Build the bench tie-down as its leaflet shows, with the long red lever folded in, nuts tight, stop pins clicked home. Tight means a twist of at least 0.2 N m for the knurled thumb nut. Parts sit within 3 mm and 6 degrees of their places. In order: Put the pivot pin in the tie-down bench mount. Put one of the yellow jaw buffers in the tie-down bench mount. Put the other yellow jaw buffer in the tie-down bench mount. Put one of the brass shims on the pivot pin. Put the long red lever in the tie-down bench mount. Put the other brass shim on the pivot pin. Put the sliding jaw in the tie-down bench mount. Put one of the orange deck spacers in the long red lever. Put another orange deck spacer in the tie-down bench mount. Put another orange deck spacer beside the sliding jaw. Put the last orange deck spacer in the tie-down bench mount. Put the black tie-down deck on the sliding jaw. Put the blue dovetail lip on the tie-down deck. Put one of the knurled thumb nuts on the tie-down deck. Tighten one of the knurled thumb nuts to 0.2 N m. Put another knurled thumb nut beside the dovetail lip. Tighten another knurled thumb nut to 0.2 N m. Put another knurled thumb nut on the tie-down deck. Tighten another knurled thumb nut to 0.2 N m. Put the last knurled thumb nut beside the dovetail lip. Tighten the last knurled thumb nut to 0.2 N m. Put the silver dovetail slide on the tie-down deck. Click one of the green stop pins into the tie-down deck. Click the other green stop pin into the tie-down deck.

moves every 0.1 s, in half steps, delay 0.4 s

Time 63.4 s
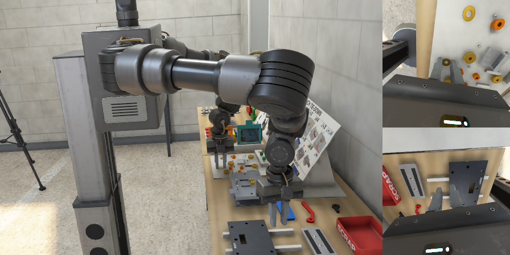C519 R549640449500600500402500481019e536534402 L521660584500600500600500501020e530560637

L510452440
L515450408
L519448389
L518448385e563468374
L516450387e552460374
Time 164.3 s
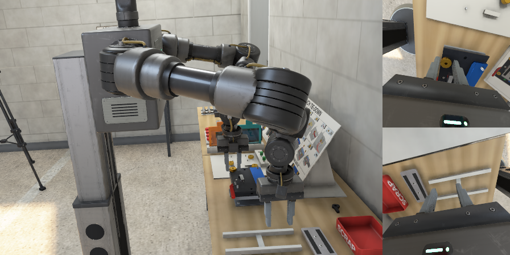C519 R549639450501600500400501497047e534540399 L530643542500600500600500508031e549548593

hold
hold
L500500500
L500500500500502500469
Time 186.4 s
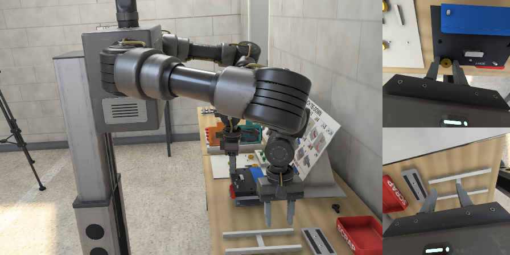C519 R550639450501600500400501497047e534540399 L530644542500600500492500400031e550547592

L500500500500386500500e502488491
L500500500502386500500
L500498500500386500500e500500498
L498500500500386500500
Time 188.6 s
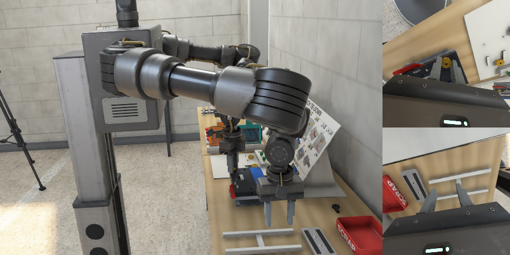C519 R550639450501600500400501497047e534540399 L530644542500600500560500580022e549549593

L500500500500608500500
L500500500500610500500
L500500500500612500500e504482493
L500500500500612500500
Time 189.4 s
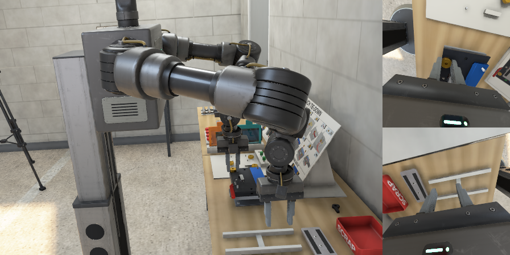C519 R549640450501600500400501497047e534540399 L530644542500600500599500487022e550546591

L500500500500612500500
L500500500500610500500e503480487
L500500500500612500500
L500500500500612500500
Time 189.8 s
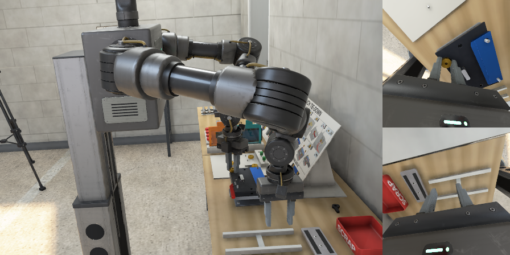C519 R549639450501600500400501497047e534540399 L530644542500600500563500422022e551543590

L500500500500612500500
L500500500500600500500
L500500500500574500500
L500500500500556500500
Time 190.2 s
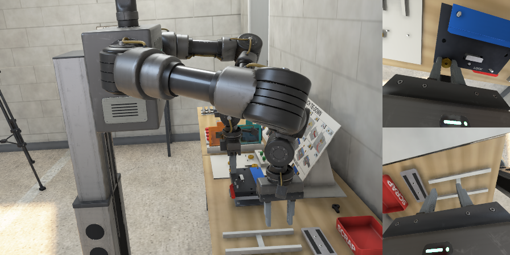C519 R549640450501600500400501497047e534540399 L530644542500600500491500400022e551540588

L500500500500550500500e502486491
L500500500500550500500
L500500500500550500500
L500500500500548500500e499516513
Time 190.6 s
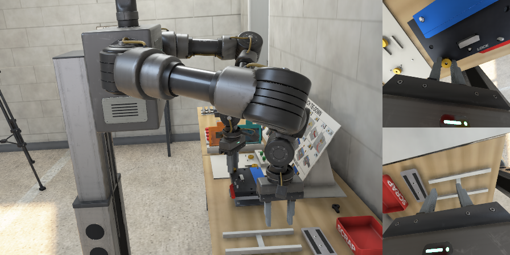C519 R549639450501600500400501497047e534540399 L530644542500600500435500424022e551538586

L500500500500548500500
L500500500500548500500
L500500500500550500500
L500500500500540500500
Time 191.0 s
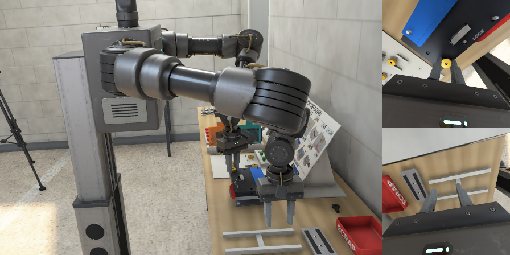C519 R549639450501600500400501497047e534540399 L530644542500600500413500451022e551536585

L500500500500522500500
hold
hold
L500500500500502500510
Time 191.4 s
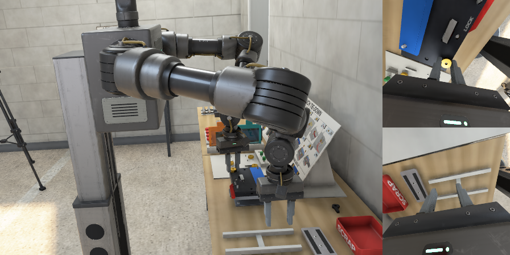C519 R549639450501600500400501497047e534540399 L530644542500600500402500481022e551538586

L500500500500502500509
hold
hold
L500496502
L500482502
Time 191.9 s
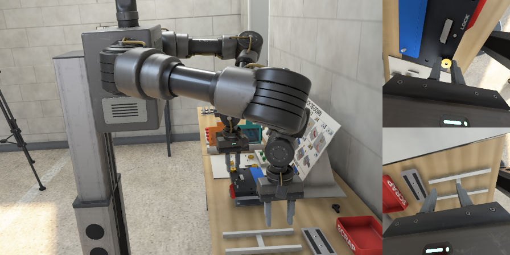C519 R549639450501600500400501497047e534540399 L530644542500600500401500487022e551537586

L504468509500496500500
L518472543500474500500
L534490582500448500500
L547512610500430500500
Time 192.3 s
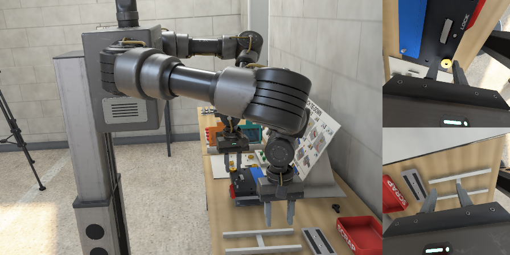C519 R550639450501600500400501497047e534540399 L530644542500600500401500487031e551537586

L554524623500424500500e465532648
L554530625500424500500e456534642
L552532623500424500500e450524627
L553532621500424498500e449516605
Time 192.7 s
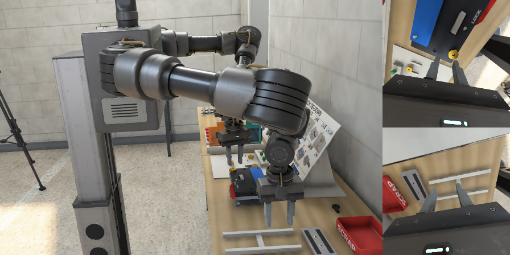C519 R549640449501600500400501497047e534540399 L533639549500600500404500471031e551533596

L551530619500424500500e449514590
L551528617500426500500e451516578
L548528608502432500500e450530567
L536522582501450498500
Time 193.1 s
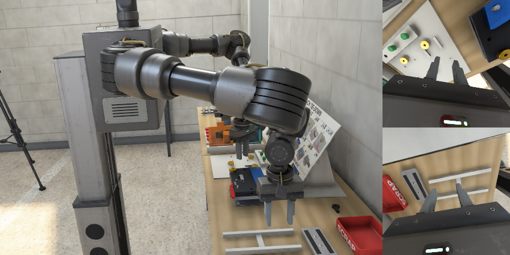C519 R550639450501600500400501497047e534540399 L544645574499600500432499426031e543538623

L521514555502466500500
L512504524500484498500
hold
hold
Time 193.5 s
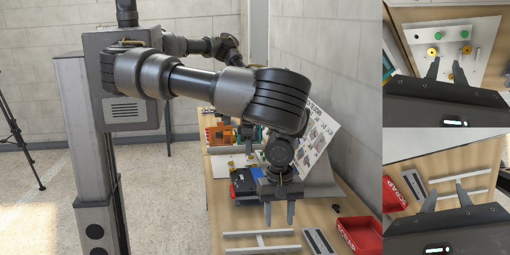C519 R549639450501600500400501497047e534540399 L554651597499600500477500403031e533542639

hold
hold
L498508499500492500500
L495516497500486500500
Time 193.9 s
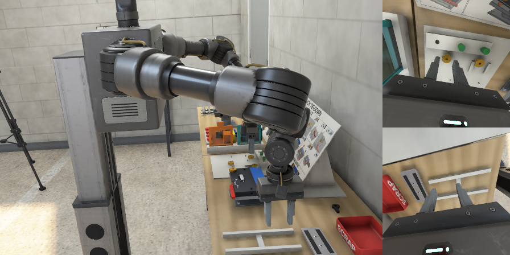C519 R550639450501600500400501497047e534540399 L557652604500600500492500400031e529544643

L495526497500486500500
L498528499500492500500
L500526500500496500500
L500518500
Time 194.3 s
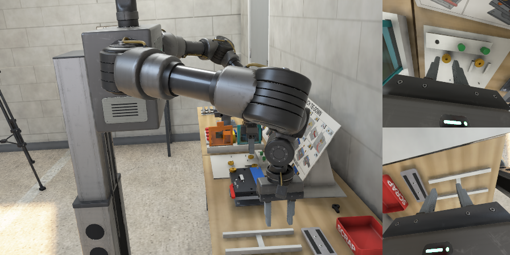C519 R549639450501600500400501497047e534540399 L557653604500600500494500400031e529545643

hold
L500502500
hold
hold
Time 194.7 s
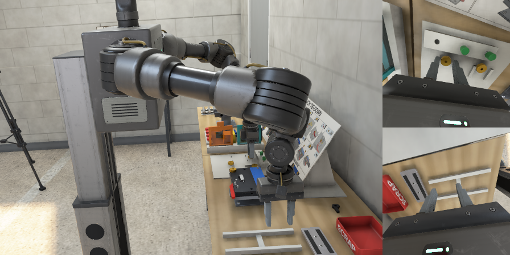C519 R550639450501600500400501497047e534540399 L556658604500600500501500400031e529548642

hold
L500500500500500500469
hold
hold
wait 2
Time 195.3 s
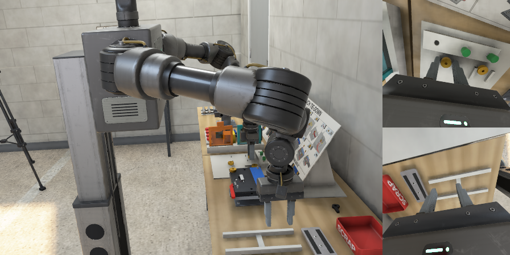C519 R550639450501600500400501497047e534540399 L557659604500600500501500400031e529549642

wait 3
L500482498
L498466490500498500500
L499456459500484500500
L497458425500468502500
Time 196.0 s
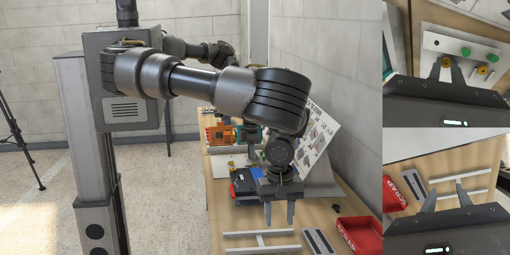C519 R550639450501600500400501497047e534540399 L557659604500600500501500400023e529549642

L498460396500458502500
L497464385500454500500e547498429
L495466382502452500500e550492418
L494464380500450500500
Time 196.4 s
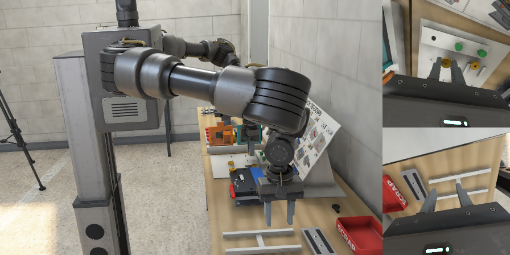C519 R549639450501600500400501497047e534540399 L556653599500600499508499400023e530547642

L494464380500450500500
L494464380500450500500
L495468382500452502500e535494397
L497472382500450502500e533478387
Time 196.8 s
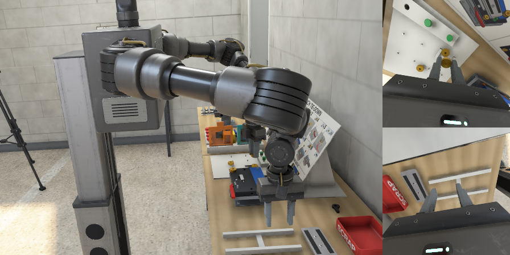C519 R550640450500600500400500497047e534540399 L555646576500600500539500408023e539546629

L496482378500450500500e526486383
L495492376500450500500e516498379
L493498376500450500500e509494374
L496498380500450498500e501494383
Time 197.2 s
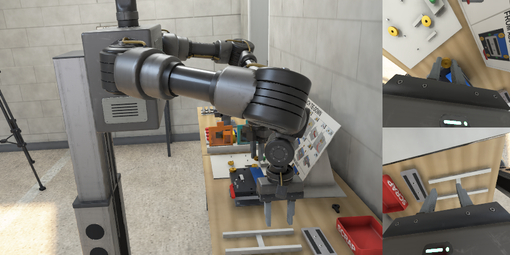C519 R550639450501600500400501497047e534540399 L555639553500600500568500426023e547545610

L495498394500456498500e494506397
L496500413498464500500e491510418
L497504445498476500500e492510448
L498506476
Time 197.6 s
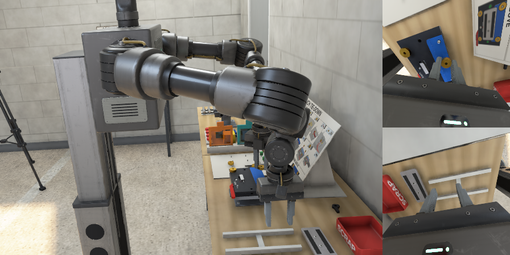C519 R550640450501600500400501497047e534540399 L554637528499600501589501454023e551543585

L499506496
hold
hold
hold
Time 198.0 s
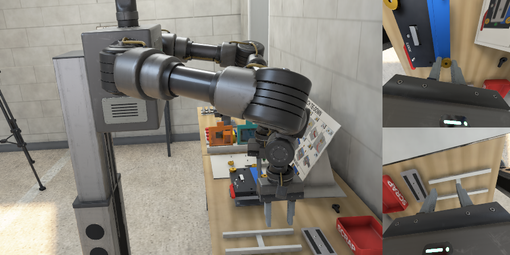C519 R549639449501600500400501497047e534540399 L553638512499600500597501475023e549544568

hold
L500500500
L500504500
L500508500
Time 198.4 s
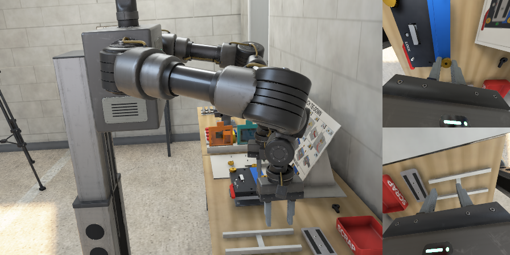C519 R550639450501600500400501497047e534540399 L553638512500600500597500475023e549545568

L500510500
L500508500
L500508500
L500506502
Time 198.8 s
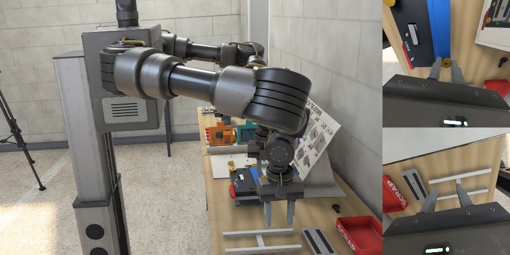C519 R549639450501600500400501497047e534540399 L553639512500600500597500475023e549545567

hold
L500500500
hold
hold
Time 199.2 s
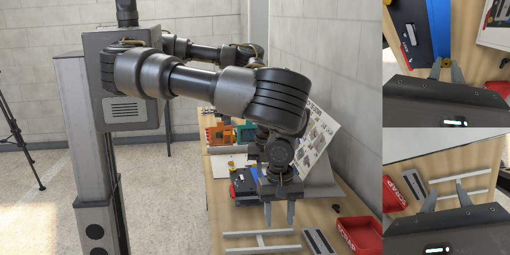C519 R549639450501600500400501497047e534540399 L553641512500600500597500475023e549546567

hold
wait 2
L500500502500544500500
L500500502500588500500
L500502500500614498500
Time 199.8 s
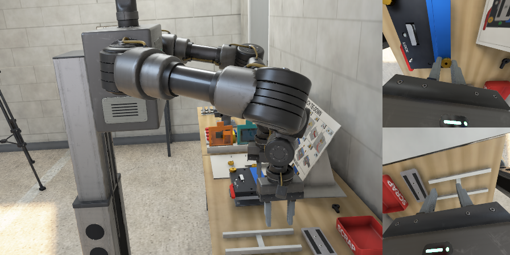C519 R549639450501600500400501497047e534540399 L553641512500600500597500475023e549546567

L500502500500616498500
L500500500500616500500e500464484
L500500500500618500500
L500500500500616500500
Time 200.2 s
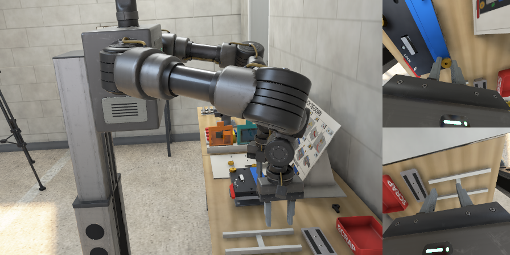C519 R549639450501600500400501497047e534540399 L553641512500600500580500440023e549545567

L500500500500618500500
L500500500500618500500e497482488
L500500500500616500500e499494494
L500500500500618500500e499498496
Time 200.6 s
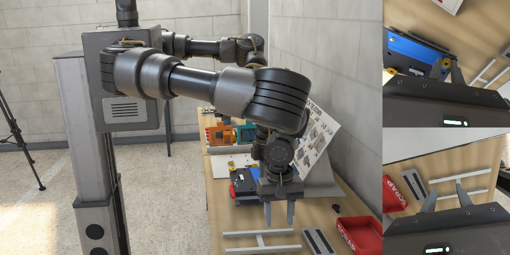C519 R549640450501600500400501497047e534540399 L553641512500600500512500401022e549538563

L500500500500618500500e500500498
L500500500500616500500e500506502
L500500500500616500500
L500500500498618500500e501502504
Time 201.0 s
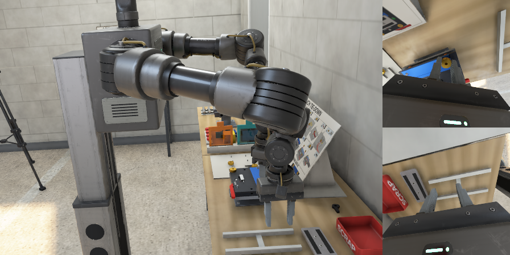C519 R549639450501600500400501497047e534540399 L553641512500600500436500423022e549534561

L500500500498618500500e501502504
L500500500500616500500e500504500
L500500500500616500500e500500498
L500500500500616500500e500496498
